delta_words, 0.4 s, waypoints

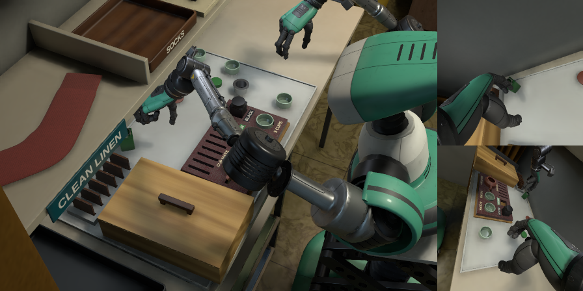R 225 907 1159, 0 100 0, -83 0 -55, 62, tips 15 8 125, 24 85 125, 6 85 125, -10 40 66, -21 39 60. L -161 951 916, 0 100 1, 100 0 -9, 60, tips 15 -9 125, 24 -84 126, 6 -84 125, -10 -40 66, -21 -39 59. Base. Camera 1866, 0 76 65, 100 0 0

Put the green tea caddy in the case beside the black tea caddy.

R right 0 tipaway 0 close 1t500500500i500500500m500500500r500500499l500500500 L left 78 down 4 near 1 ccw 17 tipleft 1 open 1t500500500i500500500m500500500r500500500l500500500 B500500500
